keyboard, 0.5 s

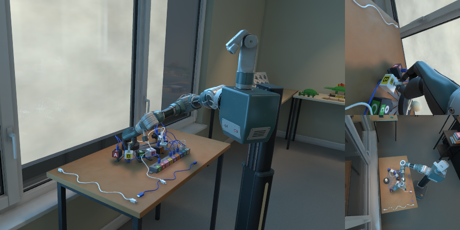R -199 618 1552, -5 88 48, -100 -2 -7, 0, tips 17 36 124, 16 57 126, 6 45 63, -10 43 56, -22 42 51. Base. Camera 714, 2 26 96, 100 -7 0

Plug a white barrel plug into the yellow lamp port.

> d3 f7 w2 thumb 1 -1 0
